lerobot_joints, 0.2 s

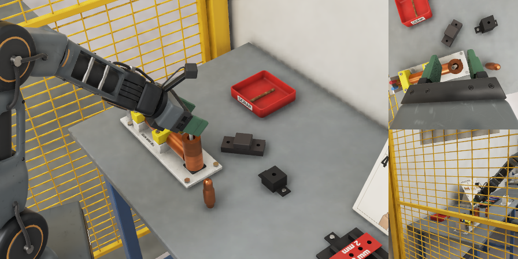R joints -41 12 127 -90 22 -66, 455 245 152, 70 10 -71, 14 -99 1, 56. Torso joints 508. Base. Camera 258 -703 956, 15 74 -65, 95 -28 -9
{"j1.pos": -40.7, "j2.pos": 12.4, "j3.pos": 127.5, "j4.pos": -89.7, "j5.pos": 22.4, "j6.pos": -66.2, "grip.pos": 60, "t1.pos": 508.0, "forward.pos": 0.0, "left.pos": 0.0, "turn_left.pos": 0.0}

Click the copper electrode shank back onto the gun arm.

{"j1.pos": -38.8, "j2.pos": 8.3, "j3.pos": 128.6, "j4.pos": -82.1, "j5.pos": 23.0, "j6.pos": -74.0, "grip.pos": 60, "t1.pos": 508.0, "forward.pos": 0.0, "left.pos": 0.0, "turn_left.pos": 0.0}
